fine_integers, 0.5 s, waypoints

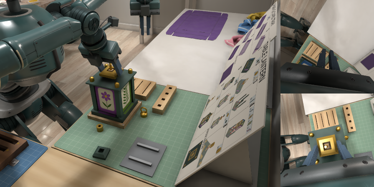R 379 -3 177, 0 44 -90, 100 -1 0, 57. L 381 283 201, 0 0 -100, 91 42 0, 11. Base. Camera 761 -589 563, -35 74 -57, 91 41 -3
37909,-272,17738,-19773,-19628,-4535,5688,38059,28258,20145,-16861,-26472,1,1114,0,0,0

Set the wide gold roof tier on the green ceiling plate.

37871,-272,16580,-19789,-19616,-4525,5135,38051,28269,20169,-16860,-26472,1,1114,0,-1,0
